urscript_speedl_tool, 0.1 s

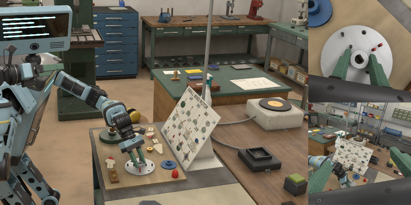R -338 385 1195, 78 7 62, 59 -42 -69, 110. L -41 896 1424, 41 83 -37, -67 0 -74, 34. Base. Camera 933, 1 38 92, 100 -3 0

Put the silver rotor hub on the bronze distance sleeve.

speedl(in_tool([0.000, 0.000, 0.000, 0.00, 0.00, 0.00]), a=5) # right
rq_move(0) # right
speedl(in_tool([0.017, -0.008, -0.049, 0.00, 0.00, 0.00]), a=5) # left
rq_move(254) # left
set_base([0.000, 0.000, 0.00])
